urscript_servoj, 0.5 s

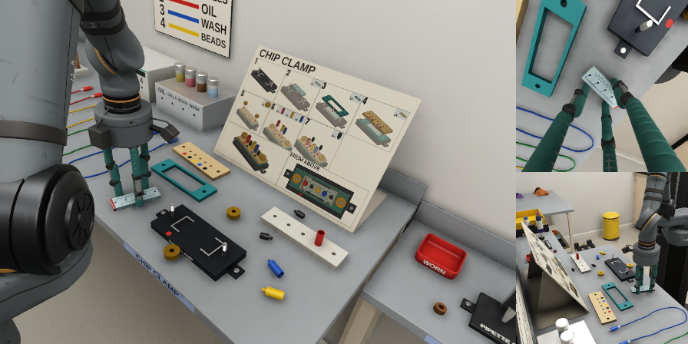R joints 69 -48 30 115 -11 41 -131, 426 -270 17, -1 0 -100, -99 -16 1, 49. Torso joints 695. Base. Camera -195 -233 502, 72 -39 -57, -40 -91 10
servoj([1.2102, -0.8330, 0.5260, 2.0061, -0.1864, 0.7159, -2.2918])
rq_move(158)
set_torso([0.695])
set_base([0.000, 0.000, 0.0000])

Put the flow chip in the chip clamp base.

servoj([1.2198, -0.8550, 0.4543, 2.0680, -0.1990, 0.6757, -2.1791])
rq_move(170)
